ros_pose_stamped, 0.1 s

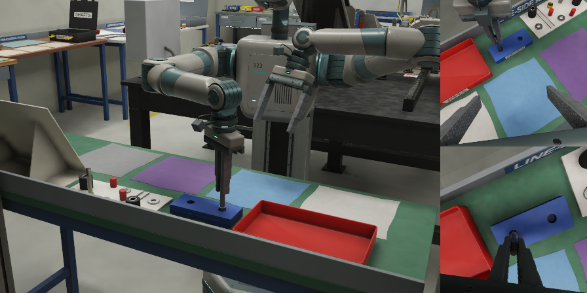R 697 1 93, 0 0 -100, -64 -77 0, 13. L 483 87 226, 38 -24 -89, -53 -85 0, 128. Base. Camera 1837 370 645, -89 -30 -34, -32 95 1
right_pose: {position: {x: 0.6970, y: 0.0010, z: 0.0930}, orientation: {x: 0.940, y: -0.340, z: 0.000, w: 0.001}}
right_gripper: {position: 0.0128}
left_pose: {position: {x: 0.4826, y: 0.0872, z: 0.2256}, orientation: {x: 0.935, y: -0.267, z: 0.224, w: 0.066}}
left_gripper: {position: 0.1280}
base: {forward: 0.0000, left: 0.0000, turn_left: 0.000}

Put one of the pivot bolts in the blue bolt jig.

right_pose: {position: {x: 0.6973, y: 0.0000, z: 0.0859}, orientation: {x: 0.940, y: -0.341, z: 0.001, w: 0.001}}
right_gripper: {position: 0.0082}
left_pose: {position: {x: 0.4825, y: 0.0873, z: 0.2257}, orientation: {x: 0.935, y: -0.267, z: 0.224, w: 0.065}}
